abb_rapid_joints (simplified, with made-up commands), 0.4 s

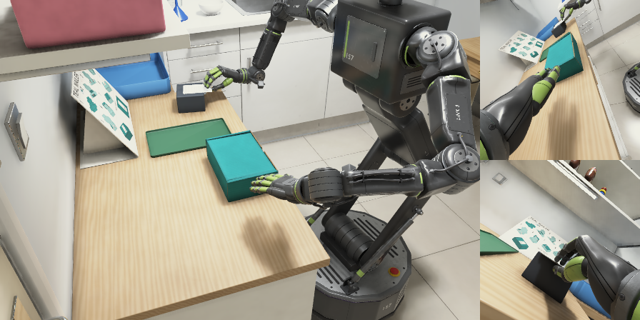R joints -27 82 -37 85 83 73 0, 375 -540 873, 88 -1 -47, 47 2 88, 7, tips 16 39 124, 21 61 126, 4 61 125, -13 58 122, -28 52 109. L joints 45 49 -45 81 104 -73 -67, 492 228 883, 2 -17 -99, -14 98 -17, 29, tips 55 -104 74, 27 -143 97, 4 -153 102, -17 -145 97, -40 -123 85. Torso joints 437. Base. Camera 919 864 1589, -35 -73 -59, -89 45 -3
T_ROB_R: MoveAbsJ [-27.4,82.2,-36.7,84.7,83.2,73.3,-0.5], v10, fine, tool0;
T_ROB_R: g_MoveTo 6.7;
T_ROB_R: Set_thumb [15.5,39.0,124.2];
T_ROB_R: Set_index [21.2,60.9,125.7];
T_ROB_R: Set_middle [3.8,60.6,125.0];
T_ROB_R: Set_ring [-12.9,57.8,122.2];
T_ROB_R: Set_little [-27.5,52.5,109.5];
T_ROB_L: MoveAbsJ [45.3,48.6,-44.7,80.7,103.8,-72.8,-67.5], v10, fine, tool0;
T_ROB_L: g_MoveTo 29.5;
T_ROB_L: Set_thumb [55.1,-103.7,74.1];
T_ROB_L: Set_index [26.8,-143.4,96.8];
T_ROB_L: Set_middle [4.4,-152.9,101.9];
T_ROB_L: Set_ring [-17.4,-145.2,97.1];
T_ROB_L: Set_little [-39.8,-123.1,85.4];
Set_torso [436.9];
Set_base [0.0,0.0,0.0];

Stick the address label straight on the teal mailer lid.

T_ROB_R: MoveAbsJ [-30.8,88.8,-37.4,89.6,88.8,77.0,-1.4], v80, fine, tool0;
T_ROB_R: g_MoveTo 0.0;
T_ROB_R: Set_thumb [15.7,46.6,122.2];
T_ROB_R: Set_index [21.2,54.9,124.0];
T_ROB_R: Set_middle [3.8,57.9,124.4];
T_ROB_R: Set_ring [-12.9,55.3,121.0];
T_ROB_R: Set_little [-27.5,56.0,109.4];
T_ROB_L: g_MoveTo 29.9;
T_ROB_L: Set_thumb [55.1,-103.6,74.1];
T_ROB_L: Set_index [26.9,-142.8,96.7];
T_ROB_L: Set_middle [4.3,-152.9,101.9];
T_ROB_L: Set_ring [-17.3,-145.2,97.1];
T_ROB_L: Set_little [-39.9,-122.3,86.0];
Set_base [0.0,0.1,0.0];
